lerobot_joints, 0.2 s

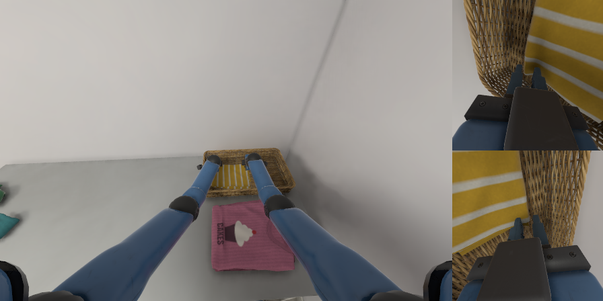R joints -7 46 38 -2 -47 -86, 806 -138 852, 60 4 -80, 80 5 60, 22. L joints -15 46 37 -15 -49 -65, 791 73 851, 60 4 -80, -80 -6 -60, 22. Torso joints 667. Base. Head 0 42. Camera 114 0 1600, 74 0 -67, 0 -100 0
{"right_j1.pos": -6.6, "right_j2.pos": 45.7, "right_j3.pos": 37.8, "right_j4.pos": -2.2, "right_j5.pos": -46.7, "right_j6.pos": -86.0, "right_grip.pos": 23, "left_j1.pos": -14.7, "left_j2.pos": 46.1, "left_j3.pos": 36.9, "left_j4.pos": -14.8, "left_j5.pos": -48.6, "left_j6.pos": -64.8, "left_grip.pos": 24, "t1.pos": 667.2, "forward.pos": 0.0, "left.pos": 0.0, "turn_left.pos": 0.0, "pan.pos": 0.0, "tilt.pos": 42.0}

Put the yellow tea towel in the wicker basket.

{"right_j1.pos": -6.5, "right_j2.pos": 47.7, "right_j3.pos": 34.4, "right_j4.pos": -2.4, "right_j5.pos": -44.3, "right_j6.pos": -85.9, "right_grip.pos": 23, "left_j1.pos": -14.5, "left_j2.pos": 48.3, "left_j3.pos": 33.3, "left_j4.pos": -15.8, "left_j5.pos": -46.3, "left_j6.pos": -64.1, "left_grip.pos": 24, "t1.pos": 667.2, "forward.pos": 0.0, "left.pos": -0.1, "turn_left.pos": 0.0, "pan.pos": 0.0, "tilt.pos": 42.2}
